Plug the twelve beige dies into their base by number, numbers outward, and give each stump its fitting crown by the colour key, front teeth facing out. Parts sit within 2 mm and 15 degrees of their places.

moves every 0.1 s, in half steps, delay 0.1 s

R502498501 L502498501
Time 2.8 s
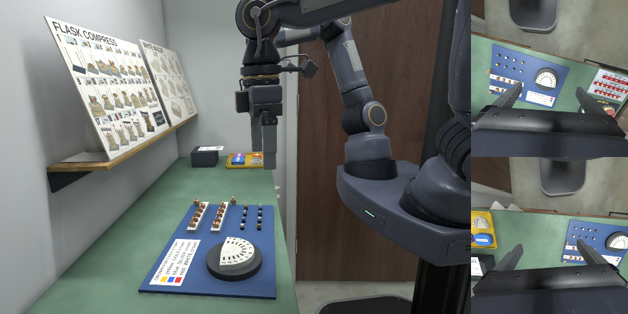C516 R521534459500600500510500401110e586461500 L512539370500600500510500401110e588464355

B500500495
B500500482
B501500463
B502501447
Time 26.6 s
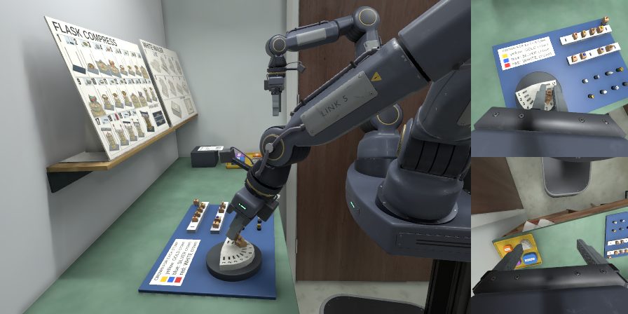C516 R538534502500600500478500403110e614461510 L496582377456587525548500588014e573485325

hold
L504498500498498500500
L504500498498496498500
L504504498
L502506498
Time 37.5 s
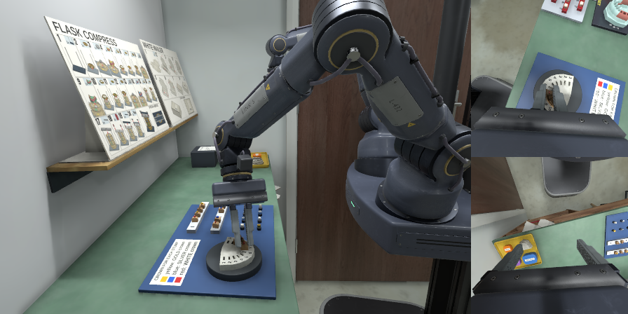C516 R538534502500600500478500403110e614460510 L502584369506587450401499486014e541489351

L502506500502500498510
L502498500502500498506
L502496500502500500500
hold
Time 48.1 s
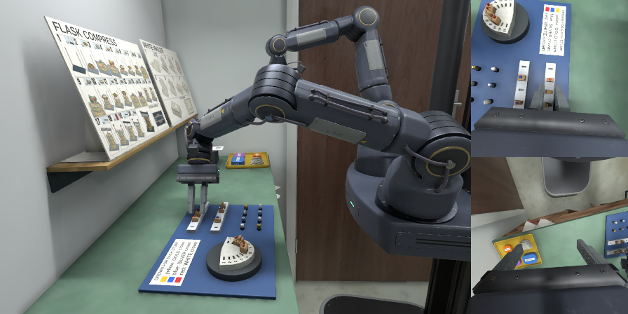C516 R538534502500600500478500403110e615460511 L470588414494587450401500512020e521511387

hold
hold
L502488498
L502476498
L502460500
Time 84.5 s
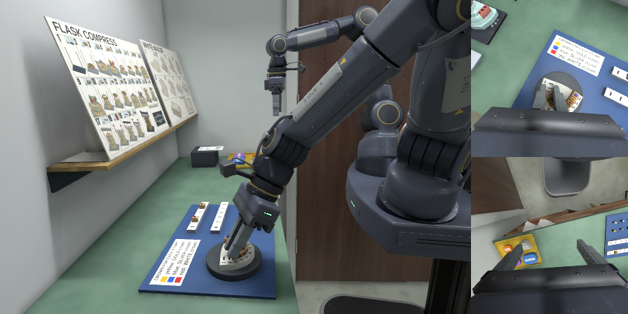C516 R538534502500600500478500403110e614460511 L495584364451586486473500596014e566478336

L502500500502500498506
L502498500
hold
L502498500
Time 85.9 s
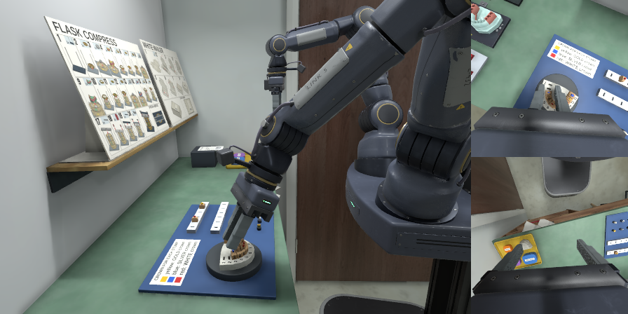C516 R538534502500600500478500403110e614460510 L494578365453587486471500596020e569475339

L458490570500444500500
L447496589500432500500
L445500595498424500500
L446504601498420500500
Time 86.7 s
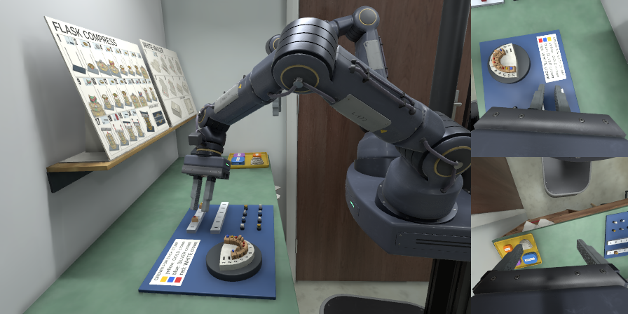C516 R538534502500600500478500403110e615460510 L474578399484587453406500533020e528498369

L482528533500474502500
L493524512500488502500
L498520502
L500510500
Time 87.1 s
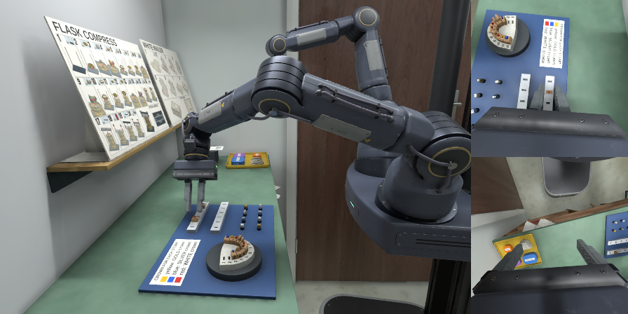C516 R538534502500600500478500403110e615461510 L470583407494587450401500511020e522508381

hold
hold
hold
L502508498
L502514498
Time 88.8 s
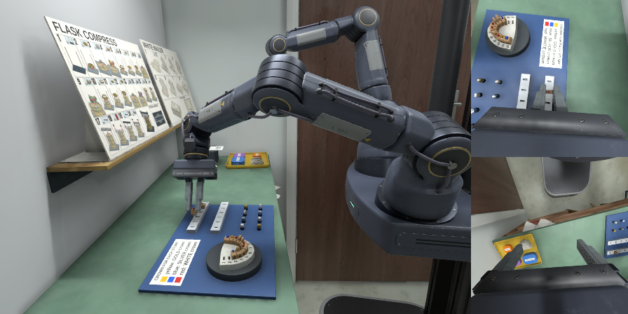C516 R538534502500600500478500403110e615461510 L470581407494587450401500511014e523506381

L525468454500452500500e503496476
L537474438500434500500
L546480423500418500500
L551486419500408498500
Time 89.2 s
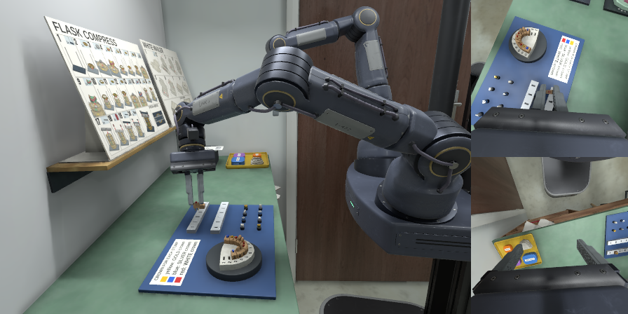C516 R538534502500600500478500403110e615461510 L474575399510587451402500480014e524504376

L551490417500404498500
L551492417500404500500e520496425
L550494421500406500500e528494420
L548496421500406500500e535490418
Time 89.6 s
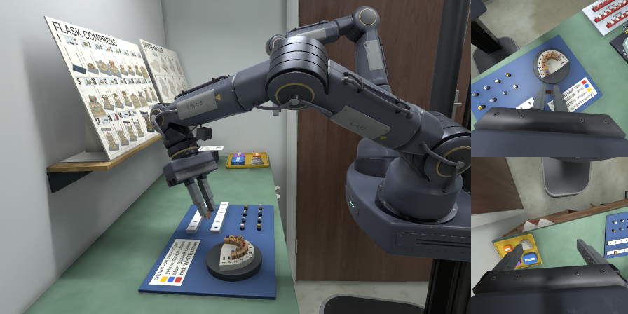C516 R538534502500600500478500403110e615461510 L485572382538587468436500423014e528502363

L542500430500414500500
L537504440500426500500
L528514458500448500500
L517520475500468498500
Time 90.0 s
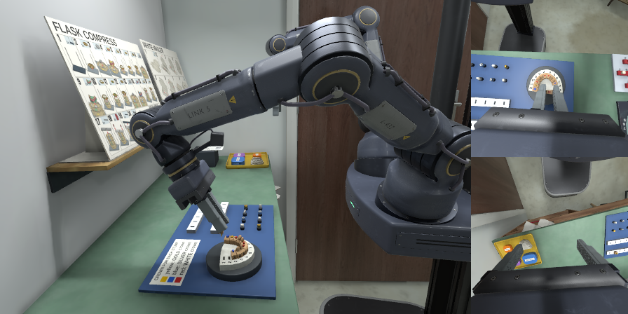C516 R538534502500600500478500403110e615460510 L493573367549587497493500400014e536499347

L507528490500486500500
L504532496
L502528500500500500500
L502520500
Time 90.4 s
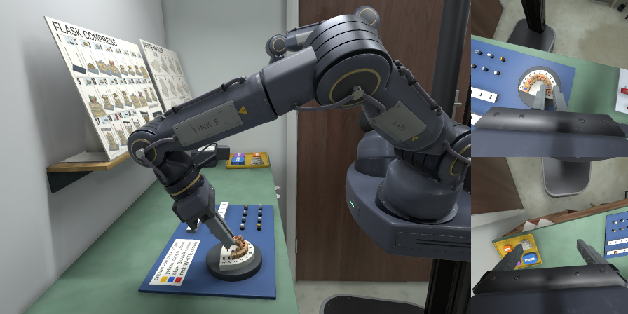C516 R538534502500600500478500403110e614460511 L495578364550587504508500400014e537500343

L502512502
hold
hold
hold
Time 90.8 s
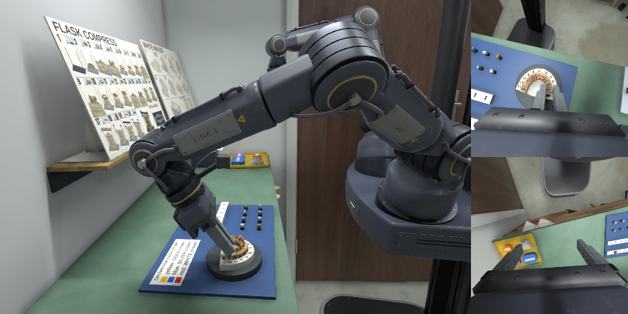C516 R538534502500600500478500403110e614460510 L495582364550586504508500400014e537502343

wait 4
L502498502500498502500
L504500502
L504502502
L504504500
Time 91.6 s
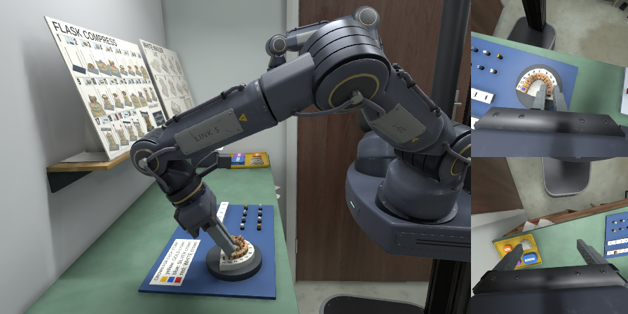C516 R538534502500600500478500403110e614460510 L496582364549587505509500400014e537501343

L504504502
L502504502
L500504500
L500506500500500502500
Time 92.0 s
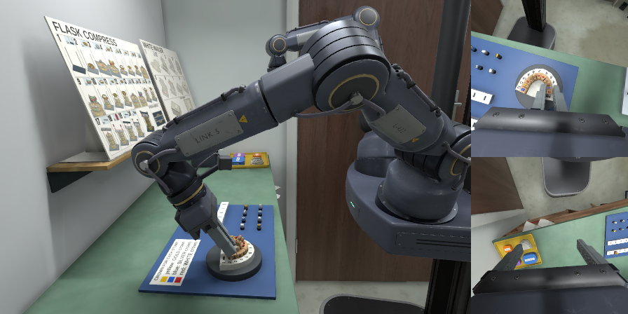C516 R538534502500600500478500403110e614460510 L496583364549587505509500400014e537501343

hold
L502508500
L502514500
L502520500
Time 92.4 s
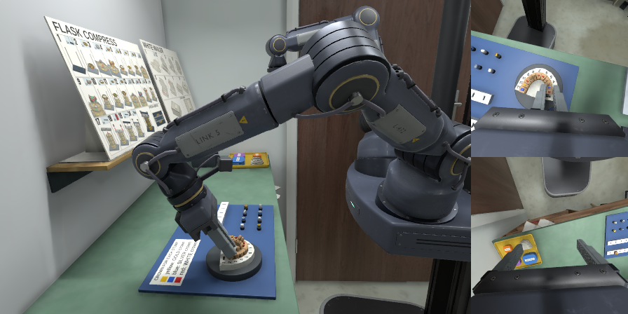C516 R538534502500600500478500403110e614460510 L496583364549587505509500400014e537502343

hold
L502514500
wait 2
L502506500500500500510
L502500502500500500505
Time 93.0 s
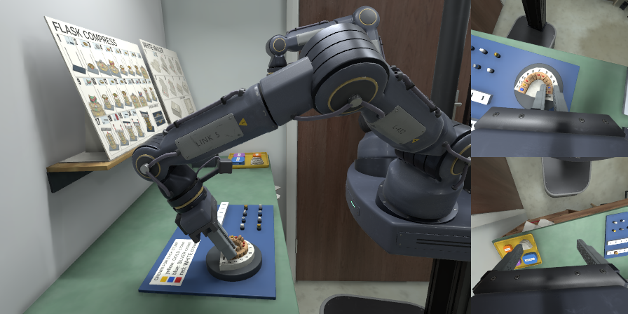C516 R538534502500600500478500403110e614460511 L496584364549587505509500400014e536502343

L502498502
hold
L502496500500500502500
hold
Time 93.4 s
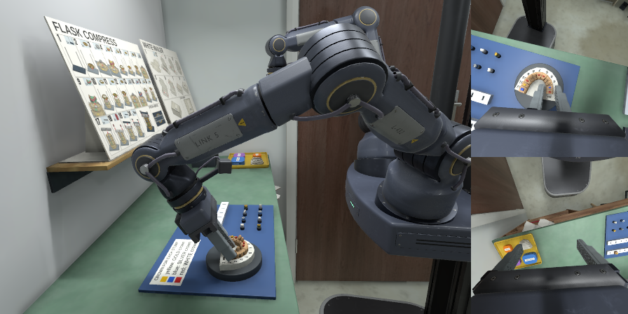C516 R538534502500600500478500403110e614461510 L496584364549587505509500400019e536502343

hold
hold
L502492500
L502484500
L502474500e504494498
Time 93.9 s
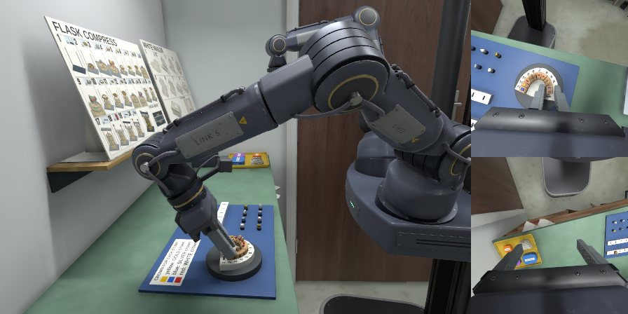C516 R538534502500600500478500403110e615460510 L496583364549587505509500400019e537502343

L500468504500502500503e504494500
L497468514500512500500
L492474531500526500500
L483480559500548500500
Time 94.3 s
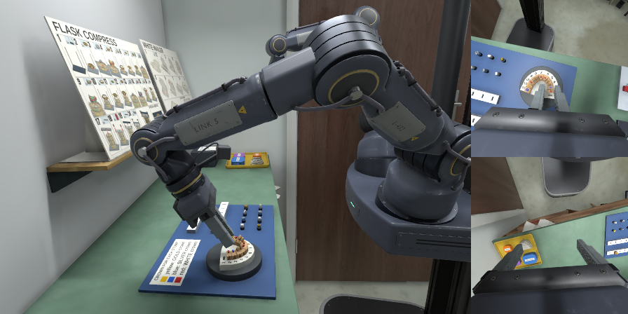C516 R538534502500600500478500403110e614460510 L495577366549587502503500400019e537500344

L473488582500568500500
L466494602498582500500
L460500612498590500500
L459502617500594500500e458528607
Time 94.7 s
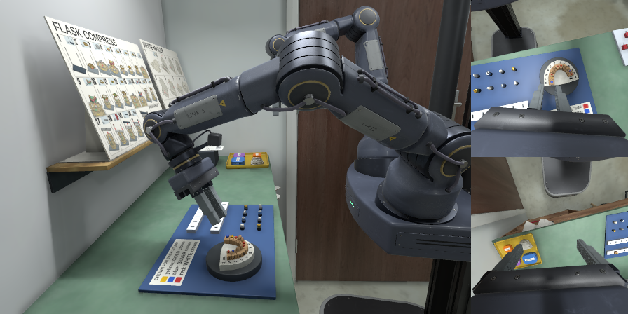C516 R538534502500600500478500403110e614460510 L488575384544587477454500411022e530501358

L457504617500596500500e468528606
L457508617500596500500e478526605
L457510617500594502500e486522603
L462514604500584502500
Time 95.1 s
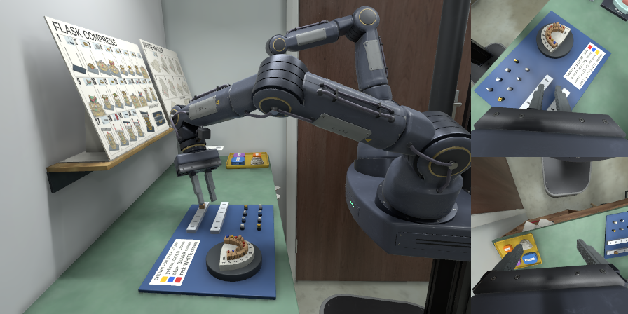C516 R538534502500600500478500403110e615460510 L479577409520587454408501461022e523507380

L465520592500574502500
L474526568500554500500
L484528539500534500500
L495526514
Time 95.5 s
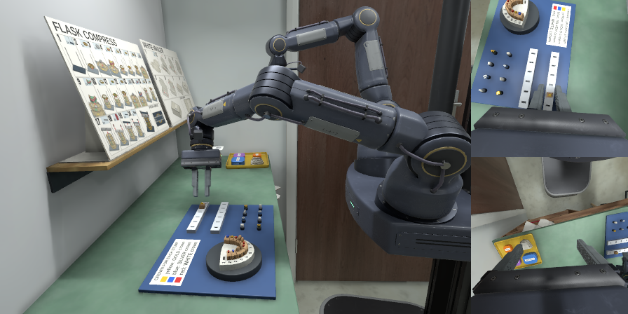C516 R538534502500600500478500403110e615461510 L472581426497586450400501507022e522511396

L500520504502504502500
L502512498
hold
L502500498500500500500
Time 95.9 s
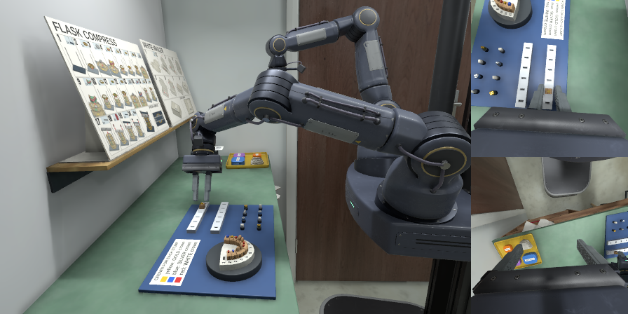C516 R538534502500600500478500403110e615461510 L472585427494587451401500511022e522512397

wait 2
L502506498
L502514498
L502516498
L502512498500500500478
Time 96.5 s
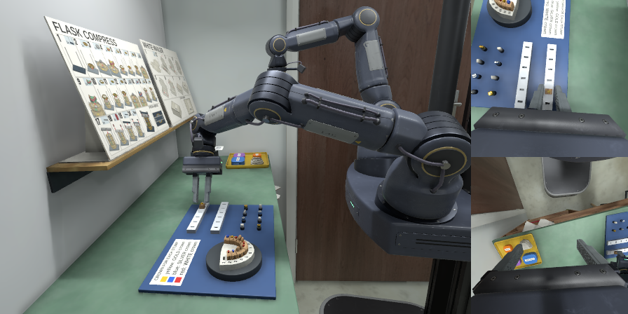C516 R538534502500600500478500403110e615461510 L472587427494587450401500512022e521513397

hold
hold
hold
L502498500
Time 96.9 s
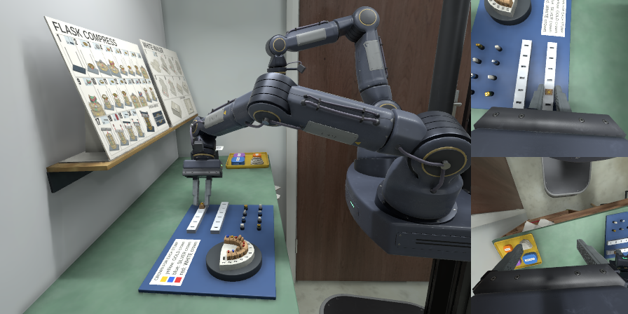C516 R538534502500600500478500403110e615461510 L472588427494587450401500512017e521514397

hold
L502496500
L502488500
L502476500
L502460498
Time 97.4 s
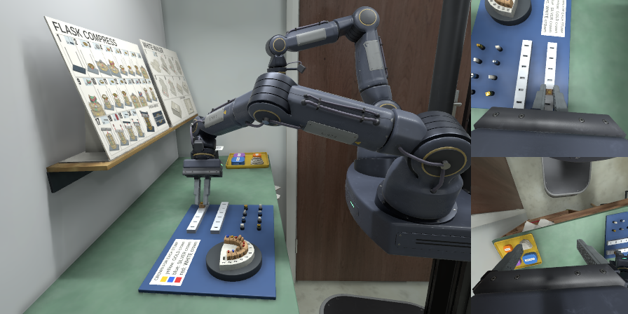C516 R538534502500600500478500403110e615461510 L472588427494587450401500512014e521514397

L502448496e506482492
L505454484500508500500
L510462465500520500500
L516470437500538500500
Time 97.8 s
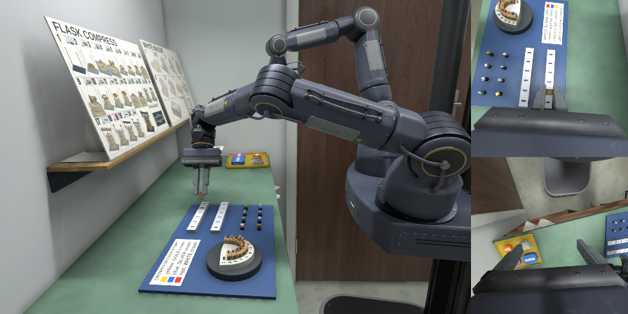C516 R538534502500600500478500403110e615461510 L472579426493587451401500514014e523509395

L523474413500554500500
L528480392500568500500e548428365
L532484386500574498500e566434360
L533490384500576498500e586438363
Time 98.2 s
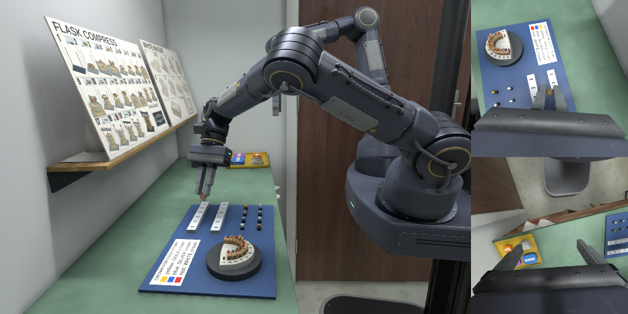C516 R538534502500600500478500403110e615461510 L476573409475586456413499549014e530495373

L535492380500578500500
L538496386500576500500
L538498386500576500500
L534502396500572500500
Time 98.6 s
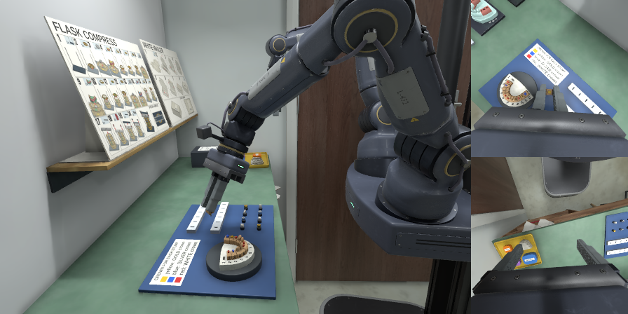C516 R538534502500600500478500403110e614461510 L483572385456586476451500587014e551482347

L531506410500562498500
L520514437500544500500
L512520459500528500500e525506475
L507528482e499516478
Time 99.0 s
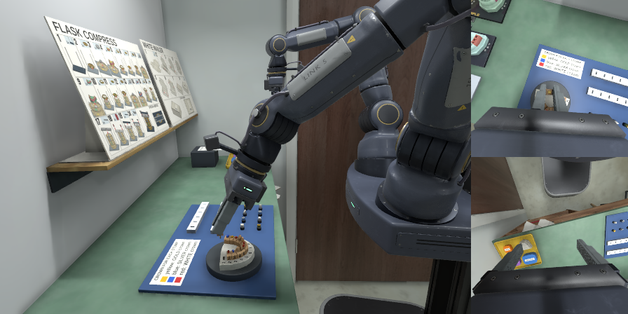C516 R538534502500600500478500403110e614461510 L489573366450587497493500600014e572475337

L504532496500504500500
L502530502
L502522502
L502512500
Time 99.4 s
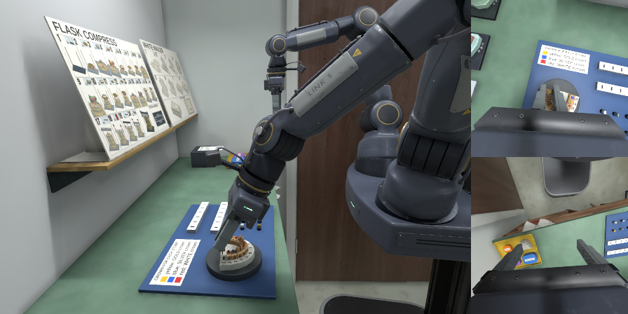C516 R538534502500600500478500403110e614461511 L489580364450587500499500600014e570478334

hold
hold
hold
L504498500
L506500500
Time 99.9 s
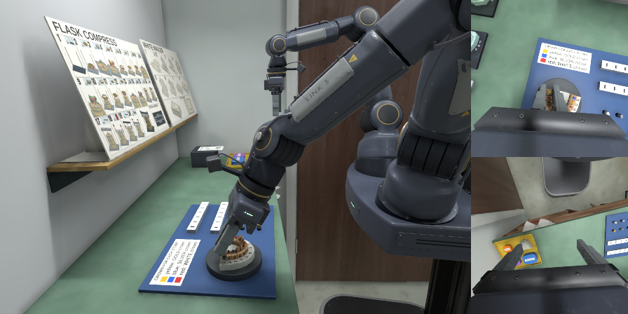C516 R538534502500600500478500403110e614461510 L489582364450587500499500600014e569479333

L504504500500502500500
L502506500
L502504500
L504502502
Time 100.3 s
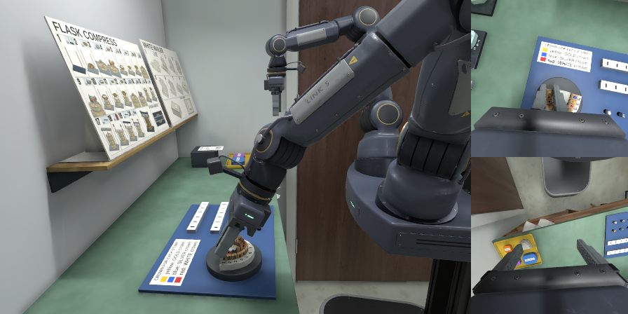C516 R538534502500600500478500403110e614461510 L490583364450587500500500600014e569479333

L502504500
hold
L500506500
L502508500
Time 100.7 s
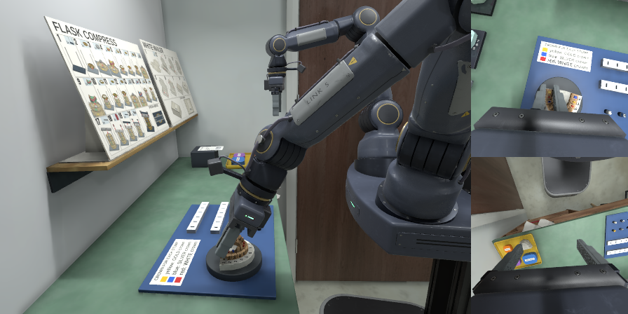C516 R538534502500600500478500403110e614461510 L490583364450587500500500600014e569480333

L502514500
L502518500
L502516500
hold
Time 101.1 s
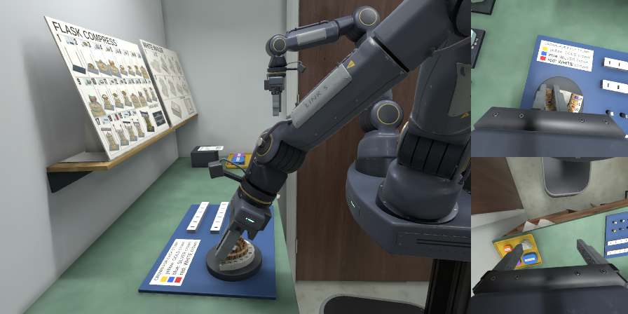C516 R538534502500600500478500403110e614461511 L490584364449586500500500600014e568480333

hold
L502506500500500498510
L502498500500500498506
hold
hold
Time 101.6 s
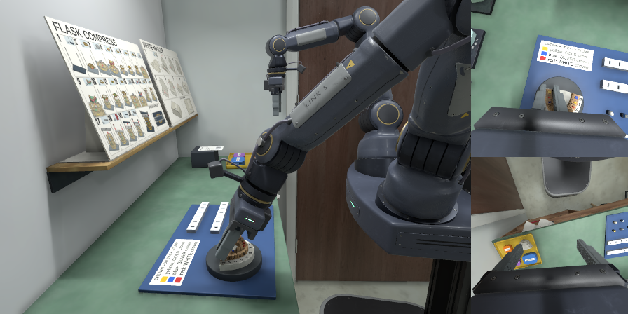C516 R538534502500600500478500403110e614461511 L490584364450586500500500600014e568480333

L502496500
hold
hold
hold
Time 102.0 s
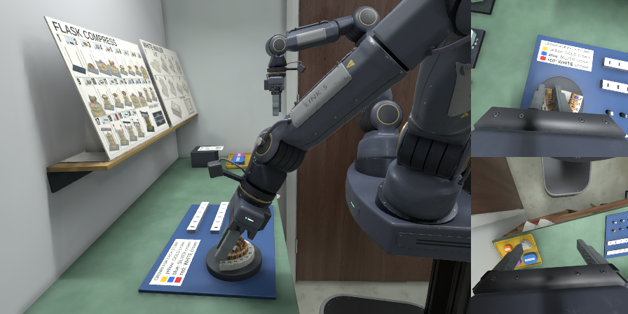C516 R538534502500600500478500403110e614461510 L490584364450587500500500600020e568480333

L502492500
L502484500
L502474502
L502468504500498500497
L507466516500496500500
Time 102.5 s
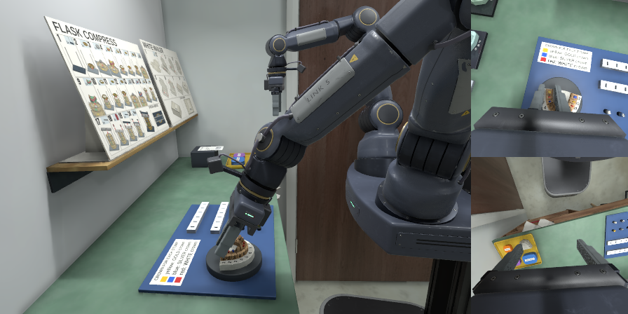C516 R538534502500600500478500403110e614461510 L490581364450587500500500600020e570478334

L516472533500494500500
L528480563500490500500
L537490588500484500500e475494523
L544498608500480500500e453508525
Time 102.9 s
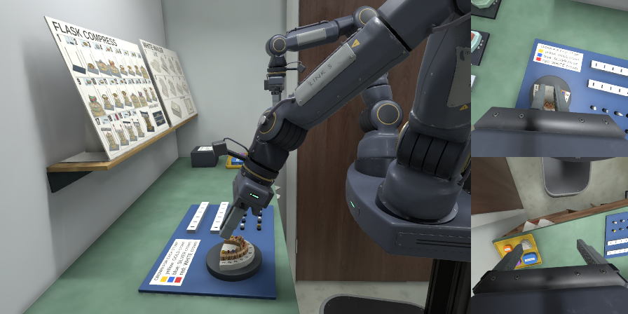C516 R538534502500600500478500403110e614461510 L493576371450587497495500600017e571474338

L549504619500480500500e430518532
L553510627500478500500e409528547
L553516625500478500500e395536564
L548524613500478500500e396542578
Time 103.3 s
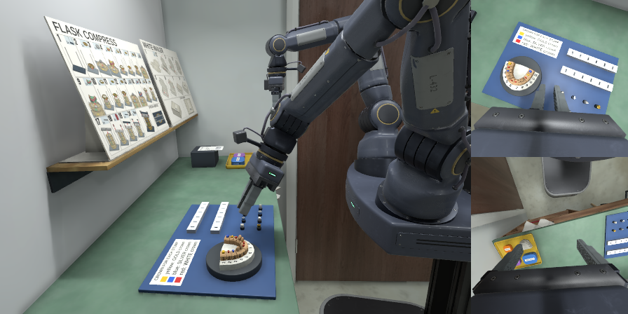C516 R538534502500600500478500403110e614461510 L502576395451587490481500598017e558477345

L541528596500482500500e409542583
L532532568500486500500e432538568
L520532541e453532549
L509530520502496500500e470526528
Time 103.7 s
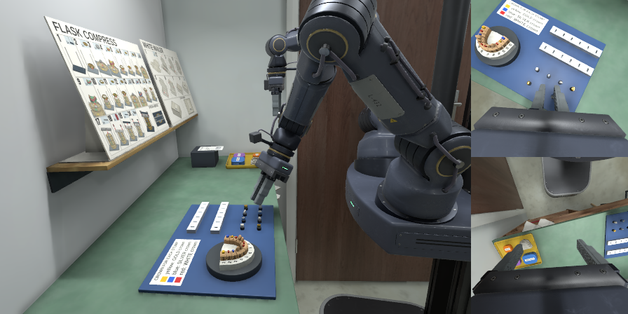C516 R538534502500600500478500403110e614461510 L511582415453587483468501595017e539486362

L504526506e481520511
L502516500
L502506498
hold
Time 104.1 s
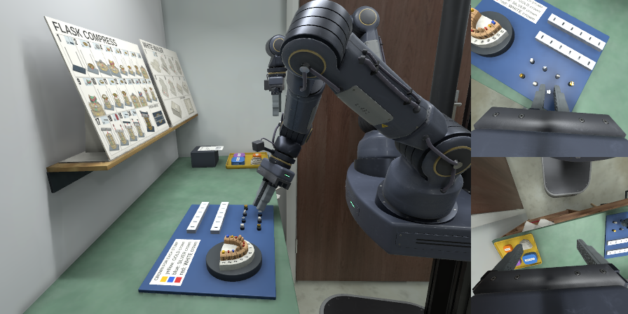C516 R538534502500600500478500403110e614460510 L512588418453587483466500594017e534490365

hold
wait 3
L500498498
hold
hold
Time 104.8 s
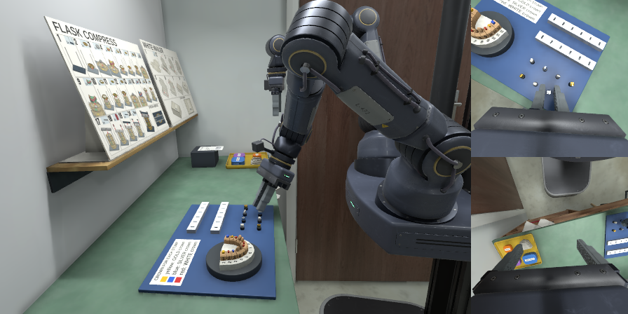C516 R538534502500600500478500403110e614460510 L512588418453587483466500594017e534490365

hold
L502506500500496500500
L502512500498492502500
L502512500
L502508498500498500500
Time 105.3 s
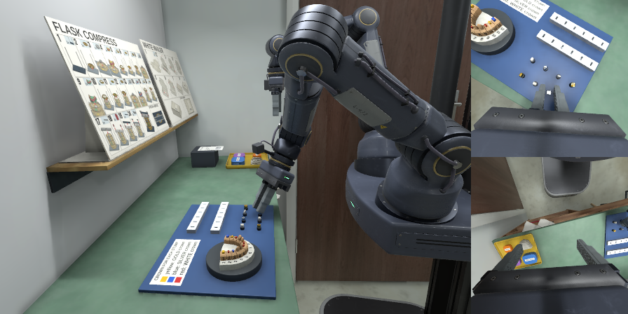C516 R538534502500600500478500403110e614460510 L512590418453586481463500593017e533491367

hold
hold
hold
L502498500500500500483
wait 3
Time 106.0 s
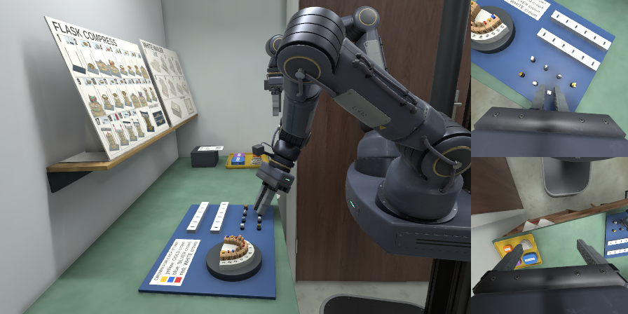C516 R538534502500600500478500403110e614460510 L512590418454587481463500593017e533492367

hold
hold
L502496500
L502492500
L502490500
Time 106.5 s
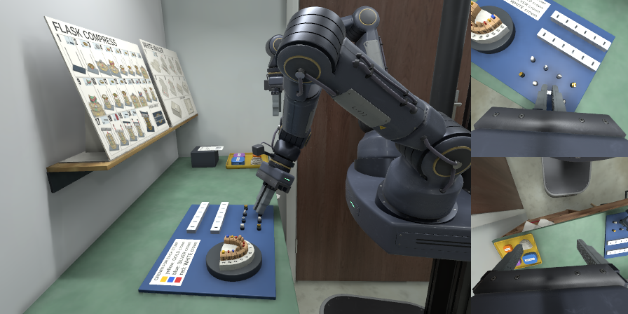C516 R538534502500600500478500403110e614460510 L512590418454587481463500593009e533492367

hold
hold
hold
L502488500
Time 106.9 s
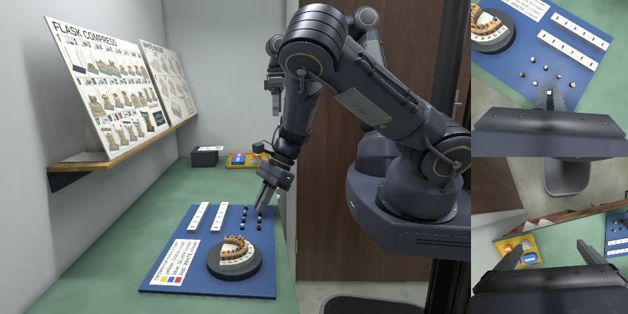C516 R538534502500600500478500403110e614460510 L512589418454587481463500593009e533491367

L500476498
L495464488500504500500
L489460475500512500500
L479458451500520500500
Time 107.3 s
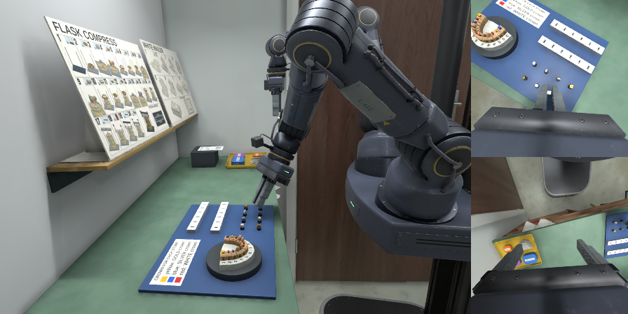C516 R538534502500600500478500403110e614460510 L511584416453587482465500594009e536488365

L468460434500530500500e577462417
L459466420500536500500e589464413
L455476412500540500500
L453482407500542502500
